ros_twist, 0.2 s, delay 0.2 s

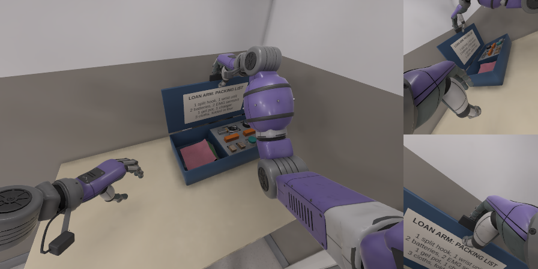R 690 -288 1082, 51 3 -86, 86 4 51, 30, tips 15 24 124, 21 69 125, 4 69 125, -13 70 121. L 450 79 922, 23 -25 -94, -63 70 -34, 50, tips 15 -14 124, 21 -79 125, 4 -79 125, -13 -79 122. Base. Head -20 41. Camera 169 -29 1310, 70 -26 -66, -34 -94 0

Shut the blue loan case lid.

right_twist: {linear: {x: -0.024, y: -0.002, z: -0.002}, angular: {x: -0.02, y: -0.05, z: 0.00}}
right_gripper: {position: 0.030}
right_thumb: {thumb_x: 0.000, thumb_y: 0.000, thumb_z: 0.000}
right_index: {index_x: 0.000, index_y: 0.000, index_z: 0.000}
right_middle: {middle_x: 0.000, middle_y: 0.000, middle_z: 0.000}
right_ring: {ring_x: 0.000, ring_y: 0.000, ring_z: 0.000}
left_twist: {linear: {x: 0.000, y: 0.000, z: 0.000}, angular: {x: 0.00, y: 0.00, z: 0.00}}
left_gripper: {position: 0.050}
left_thumb: {thumb_x: 0.000, thumb_y: 0.000, thumb_z: 0.000}
left_index: {index_x: 0.000, index_y: 0.000, index_z: 0.000}
left_middle: {middle_x: 0.000, middle_y: 0.000, middle_z: 0.000}
left_ring: {ring_x: 0.000, ring_y: 0.000, ring_z: 0.000}
cmd_vel: {linear: {x: 0.000, y: 0.000}, angular: {z: 0.00}}
head: {pan: 0.00, tilt: 0.00}
